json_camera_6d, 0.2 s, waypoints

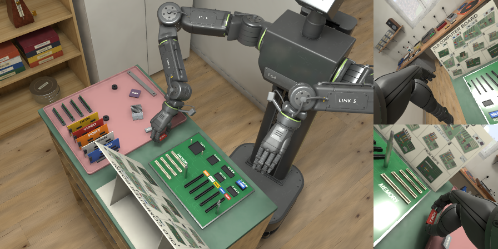R -95 46 1434, -5 62 78, -71 53 -46, 34, tips 12 16 104, 20 62 106, 5 62 106, -8 35 51, -18 33 46. L 225 89 1062, -4 63 78, 61 -60 52, 81, tips 13 10 103, 18 -89 104, 3 -90 105, -11 -90 102, -24 -88 86. Base. Camera 1202, 4 -63 -78
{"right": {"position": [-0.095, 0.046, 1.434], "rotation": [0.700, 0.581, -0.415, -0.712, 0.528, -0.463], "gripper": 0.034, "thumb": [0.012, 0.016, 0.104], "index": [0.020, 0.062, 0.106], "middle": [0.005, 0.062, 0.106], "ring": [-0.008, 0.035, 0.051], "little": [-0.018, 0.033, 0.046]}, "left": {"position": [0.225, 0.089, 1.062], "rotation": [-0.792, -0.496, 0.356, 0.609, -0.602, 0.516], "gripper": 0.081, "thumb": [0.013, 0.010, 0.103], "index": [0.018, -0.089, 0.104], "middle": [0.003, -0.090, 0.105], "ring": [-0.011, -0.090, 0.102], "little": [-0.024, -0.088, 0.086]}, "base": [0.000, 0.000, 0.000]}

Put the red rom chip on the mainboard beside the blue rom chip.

{"right": {"position": [-0.028, 0.090, 1.403], "rotation": [0.945, 0.279, -0.171, -0.324, 0.729, -0.603], "gripper": 0.019, "thumb": [0.013, 0.022, 0.104], "index": [0.020, 0.059, 0.105], "middle": [0.005, 0.059, 0.105], "ring": [-0.008, 0.035, 0.051], "little": [-0.018, 0.033, 0.046]}, "left": {"position": [0.225, 0.088, 1.062], "rotation": [-0.792, -0.497, 0.355, 0.609, -0.601, 0.517], "gripper": 0.081, "thumb": [0.013, 0.010, 0.103], "index": [0.018, -0.089, 0.104], "middle": [0.003, -0.090, 0.105], "ring": [-0.011, -0.090, 0.102], "little": [-0.024, -0.088, 0.086]}, "base": [0.000, 0.000, 0.000]}
